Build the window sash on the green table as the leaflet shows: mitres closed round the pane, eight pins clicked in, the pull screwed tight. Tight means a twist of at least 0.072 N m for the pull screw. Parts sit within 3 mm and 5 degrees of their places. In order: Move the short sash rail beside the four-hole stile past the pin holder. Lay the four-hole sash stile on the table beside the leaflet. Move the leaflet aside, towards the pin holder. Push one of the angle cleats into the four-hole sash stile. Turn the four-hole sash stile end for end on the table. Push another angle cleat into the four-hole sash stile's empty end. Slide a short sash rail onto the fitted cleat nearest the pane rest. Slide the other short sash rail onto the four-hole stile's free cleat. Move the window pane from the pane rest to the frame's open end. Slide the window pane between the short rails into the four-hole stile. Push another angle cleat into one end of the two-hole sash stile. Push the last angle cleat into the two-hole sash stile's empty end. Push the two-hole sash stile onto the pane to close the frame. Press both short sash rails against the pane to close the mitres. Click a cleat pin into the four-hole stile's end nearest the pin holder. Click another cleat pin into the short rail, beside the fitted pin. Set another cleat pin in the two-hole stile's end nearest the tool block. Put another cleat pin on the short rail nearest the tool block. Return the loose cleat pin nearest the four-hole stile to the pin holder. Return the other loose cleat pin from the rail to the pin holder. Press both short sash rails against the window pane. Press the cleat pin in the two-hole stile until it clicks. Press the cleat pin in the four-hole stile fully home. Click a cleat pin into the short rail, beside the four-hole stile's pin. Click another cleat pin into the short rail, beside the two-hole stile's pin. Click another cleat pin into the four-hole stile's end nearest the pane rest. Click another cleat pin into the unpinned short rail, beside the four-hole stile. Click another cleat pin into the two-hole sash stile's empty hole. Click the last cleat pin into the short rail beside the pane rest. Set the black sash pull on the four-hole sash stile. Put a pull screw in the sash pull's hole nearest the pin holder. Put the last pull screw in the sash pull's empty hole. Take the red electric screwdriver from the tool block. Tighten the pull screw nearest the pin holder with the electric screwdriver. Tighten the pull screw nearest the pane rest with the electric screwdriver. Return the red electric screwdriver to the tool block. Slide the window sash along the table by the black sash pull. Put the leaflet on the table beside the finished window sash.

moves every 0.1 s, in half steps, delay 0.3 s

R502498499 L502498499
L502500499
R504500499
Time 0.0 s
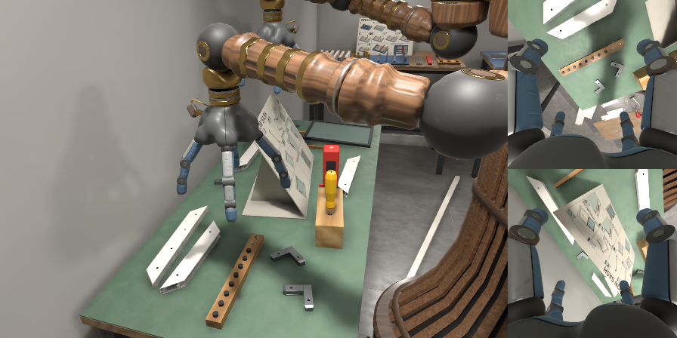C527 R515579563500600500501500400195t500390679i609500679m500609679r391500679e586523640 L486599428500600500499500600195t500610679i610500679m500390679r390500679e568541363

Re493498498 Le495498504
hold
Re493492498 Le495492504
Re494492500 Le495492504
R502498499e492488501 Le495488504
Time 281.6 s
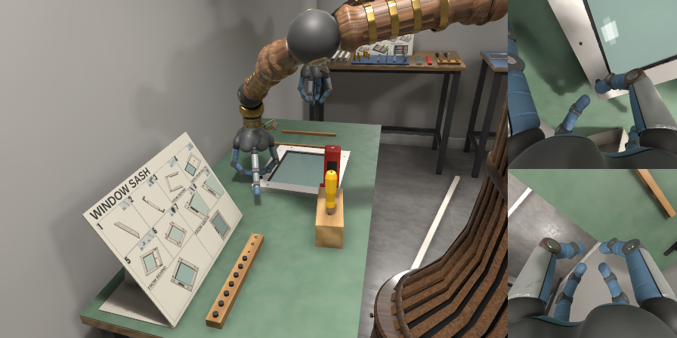C527 R565636685500600500409500541044t500468679i532500679m500531679r469500679e652506679 L495654539500600500600500504020t500520663i646500657m500480663r354500657e533531455

L504516496
L504520496t500502503e503512514
L502520496t500504505
Lt500506507
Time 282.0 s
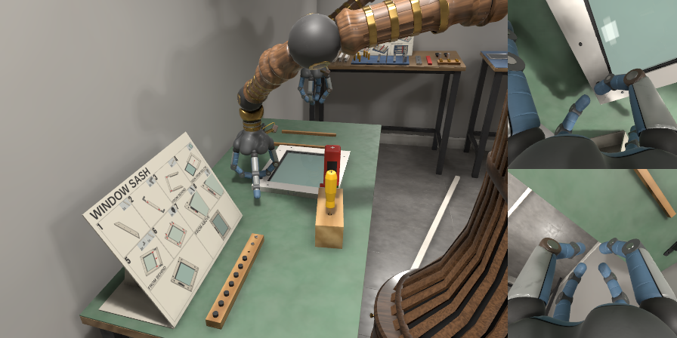C527 R565636684500600500409500541044t500468679i532500679m500531679r469500679e652506679 L495656539500600500600500504018t500518660i646500657m500480663r354500657e534533456

Lt500507508
Lt500507509
Lt500508510
L500512496t500509511
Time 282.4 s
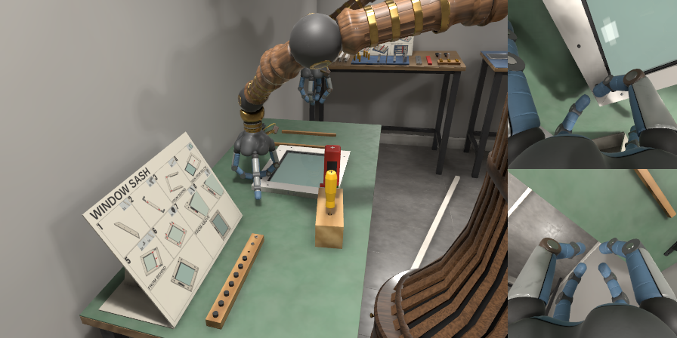C527 R566636685500600500409500541044t500468679i532500679m500531679r469500679e652507679 L496657539500600500600500504016t500516657i646500657m500480663r354500657e534533456

L498502496t500510512
L500496496t500510512
L508490496t500510510
L520492497
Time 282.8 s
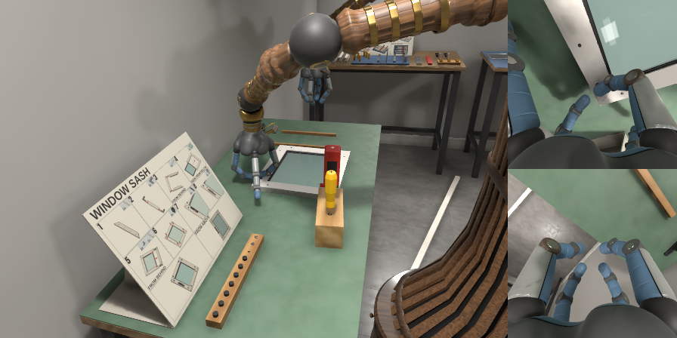C527 R565636684500600500409500541044t500468679i532500679m500531679r469500679e652507679 L495656539500600500600500504017t500517660i646500657m500480663r354500657e534533456

L530498498
L526508498t500506503
L514518499t500498497
L506516500t500494493
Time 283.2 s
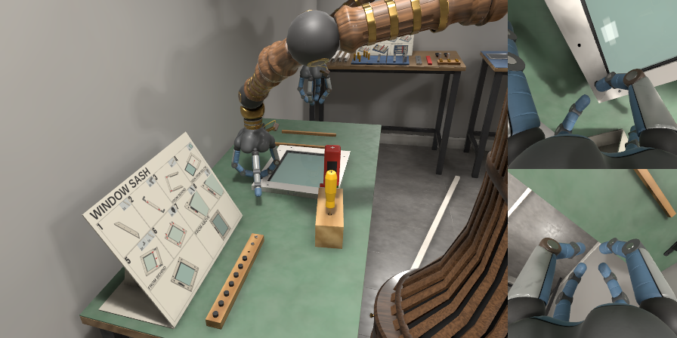C527 R565636685500600500409500541044t500468679i532500679m500531679r469500679e652507679 L497654539500600500600500504023t500523668i646500657m500480663r354500657e533531455

Lt500494495
Lt500496496
Lt500497498
hold
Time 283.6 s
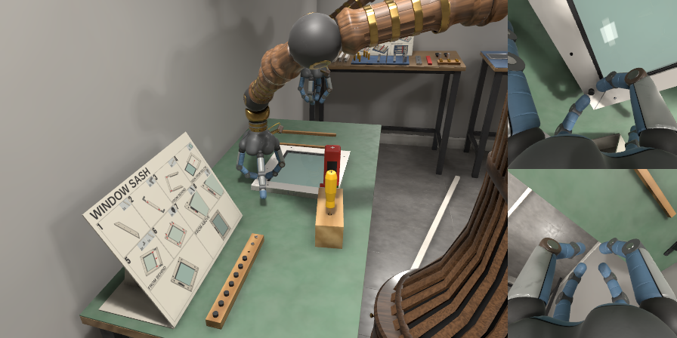C527 R565636685500600500409500541044t500468679i532500679m500531679r469500679e652506679 L500657539500600500600500504022t500522664i646500657m500480663r354500657e533533455

Lt500496500m500505500
Lt500496501
Lt500496501m500505500
Lt500496501m500505500
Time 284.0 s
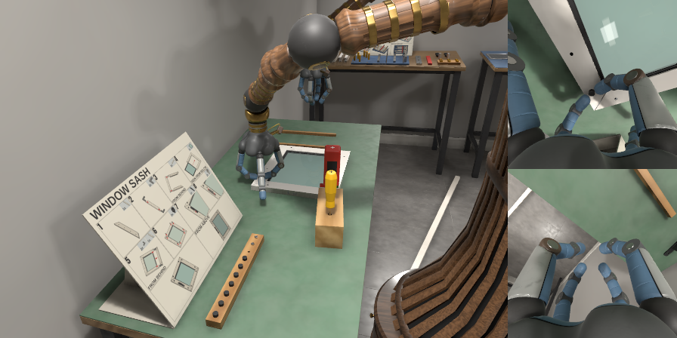C527 R565636685500600500409500541044t500468679i532500679m500531679r469500679e652506679 L499657539500600500600500504018t500518662i646500657m500481663r354500657e534533455

Lt500495500m500501500
Lt500500499m500501499
Lt500500499i497500503m500502498r503500502
Li494500505r504500504
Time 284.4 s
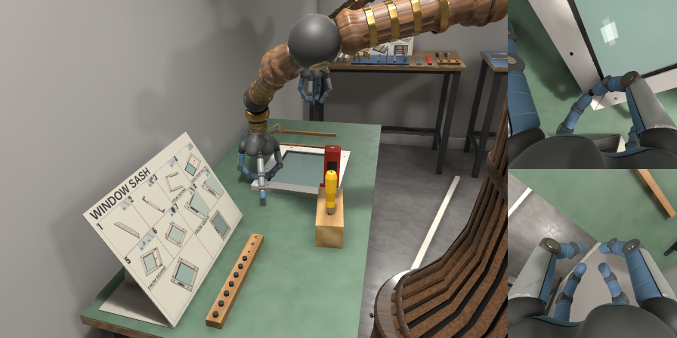C527 R565636685500600500409500541044t500468679i532500679m500531679r469500679e652506679 L499657539499600500600501504008t500513663i646500657m500486663r354500657e534533455

L502496498t500498499m500503498r506500505
L502492498r506500505e501496508
L502488498i496500503r504500503e499490510
L502484498r503500502e499494508
L502476498
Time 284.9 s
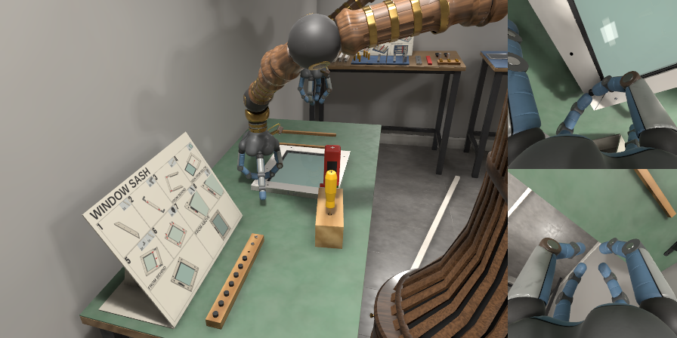C527 R565636685500600500409500541044t500468679i532500679m500531679r469500679e652506679 L499657539500600500600500504008t500513663i641500662m500486663r357500661e533533455

L502466496m500501500r501500501
L502470496
L502484498t500496501i509500493m500503502r491500493
hold
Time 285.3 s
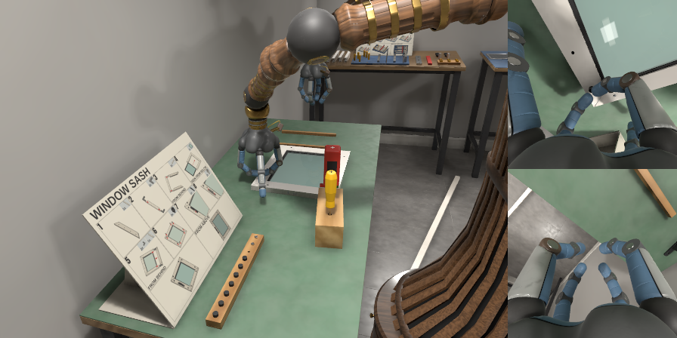C527 R565636685500600500409500541044t500468679i532500679m500531679r469500679e652506679 L499654539499600500600501504004t500512662i637500664m500488661r363500664e533530454

Lt500496501m500504501
Lt500499500m500502499r498500498
Lt500498499i498500501m500503498r502500501
Li497500503r503500503
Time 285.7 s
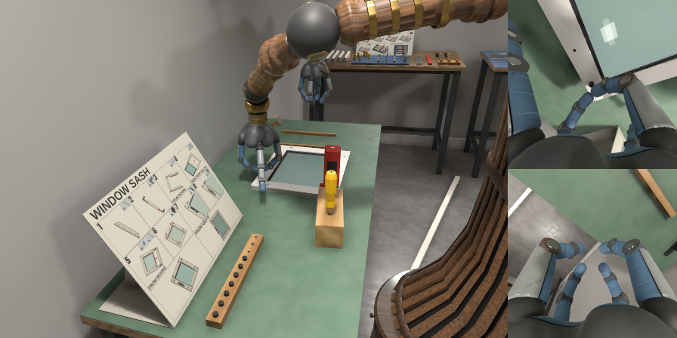C527 R565636685500600500409500541044t500468679i532500679m500531679r469500679e652506679 L500650539499600500600501504000t500509663i644500659m500490663r356500660e533527453

Li497500503m500503498r506500505
L504498496i501500499r506500505
L509490481t500502499m500500498r503500502
L516482463t500508499i503500497m500494499r497500497
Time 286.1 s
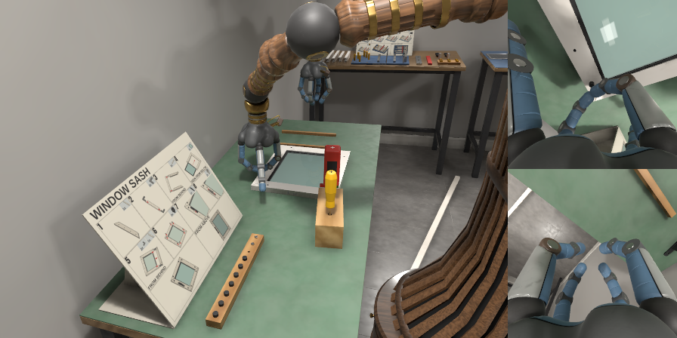C527 R565636685500600500409500541044t500468679i532500679m500531679r469500679e652506679 L500650539500600500600500504000t500508663i641500662m500491663r356500660e533528453

L528486432t500512500i504500496m500489500r493500494
L540496405t500510501m500489501e503482422
L541498389r496500497e508474409
L537500381t500502500e514480405
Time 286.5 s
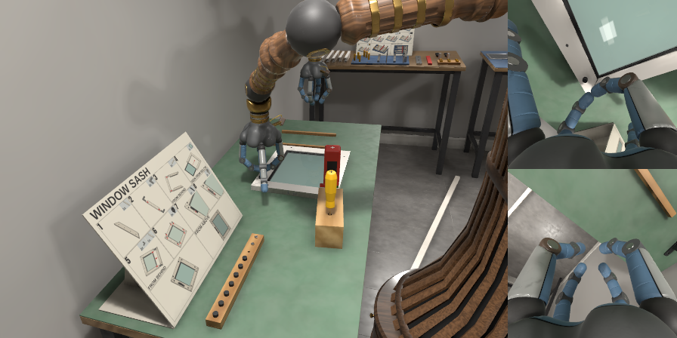C527 R565636685500600500409500541044t500468679i532500679m500531679r469500679e652506679 L502648533499600500600501504005t500512662i643500660m500488662r359500662e532525448

L528502378e520484405
L518502377e526486404
L506500375e529482412
L498502376e533488416
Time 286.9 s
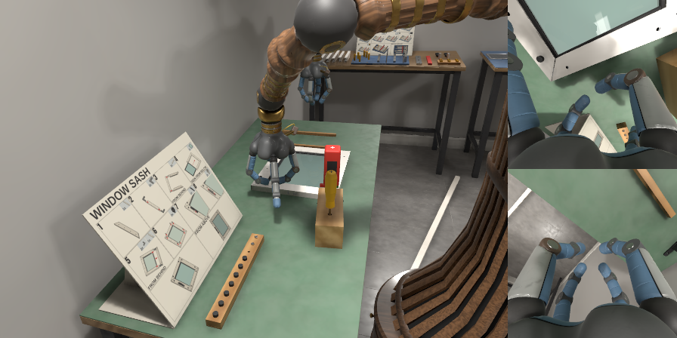C527 R565636684500600500409500541044t500468679i532500679m500531679r469500679e652506679 L510648508499600500600501504021t500520663i646500657m500479663r353500657e534519427

L486502377e535492422
L476502377e534490432
L464502380e534492438
L455500385e533500446
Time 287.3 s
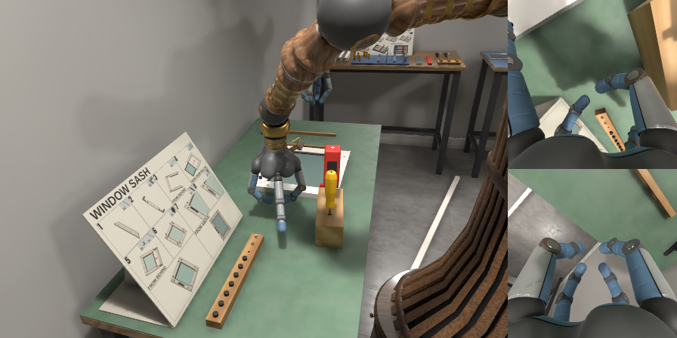C527 R565636685500600500409500541044t500468679i532500679m500531679r469500679e652506679 L511648481499600501600501504022t500521663i646500657m500479663r354500657e541515405

L445500389e526508460
L437502396e520512471
L438510408e513522483
L447516421e507530492
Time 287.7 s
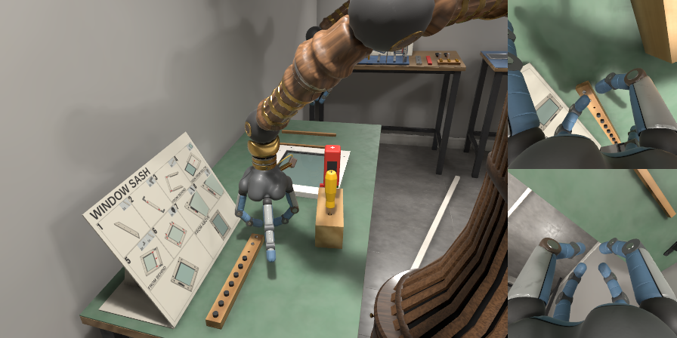C527 R565636685500600500409500541044t500468679i532500679m500531679r469500679e652507679 L501649455500600501600500504022t500521663i646500657m500479663r354500657e550513390

L469526450498500500500e508546496
L489536481e506560500
L500532498e500546506
L504524500
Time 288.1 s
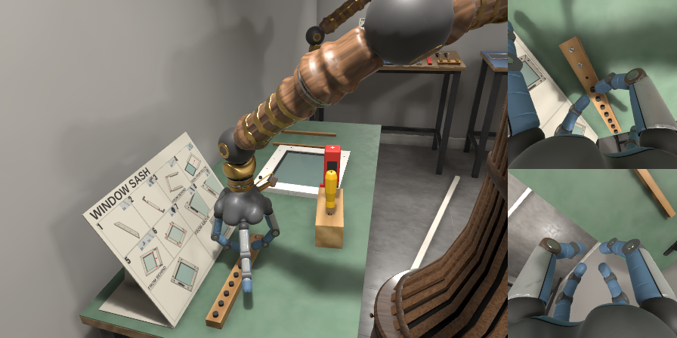C527 R565636684500600500409500541044t500468679i532500679m500531679r469500679e652506679 L489651436500600500600500504022t500521663i646500657m500479663r354500657e554516384

L502512502
hold
Lt500501501
hold
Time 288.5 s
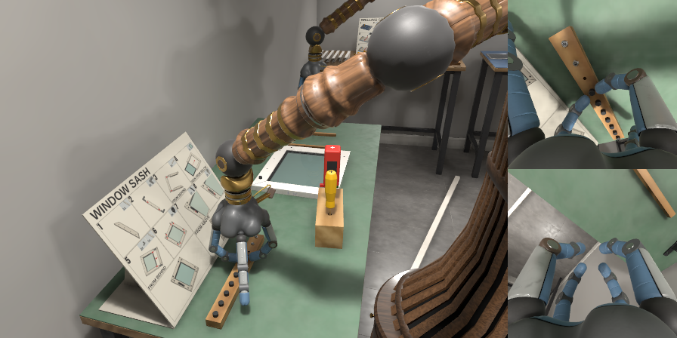C527 R565636684500600500409500541044t500468679i532500679m500531679r469500679e652507679 L488657435500600500600500503021t500520662i646500657m500480662r354500657e555525384

hold
L504500500t500501502m500499502
L504496502
L502500502
L502506502t500501501m501499501
L504508500
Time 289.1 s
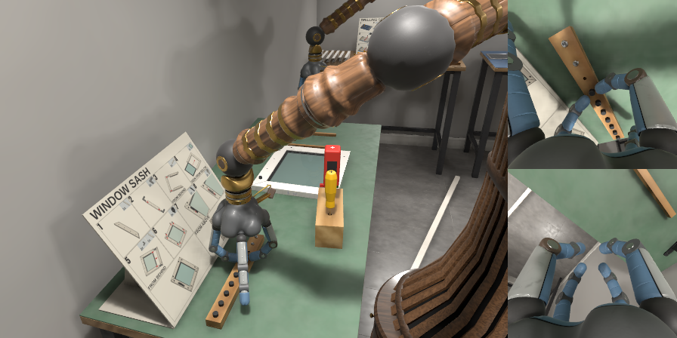C527 R565636684500600500409500541044t500468679i532500679m500531679r469500679e652507679 L488657435500600500600500503021t500520662i646500657m500479662r354500657e555525384

hold
hold
L502506500t500496501m500504501
hold
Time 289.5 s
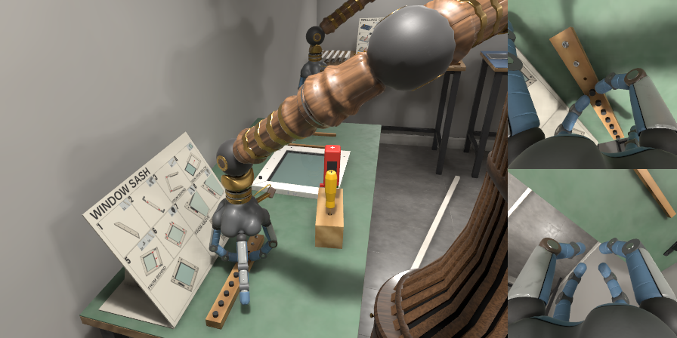C527 R565636684500600500409500541044t500468679i532500679m500531679r469500679e652507679 L488657436500600500600500504021t500520662i646500657m500479663r354500657e555525384

Lt500496500m500505500
Lt500496500m500505500
Lt500496501m500504501
Lt500499501m500504501
Lt500501500i499500501m500501499r501500501
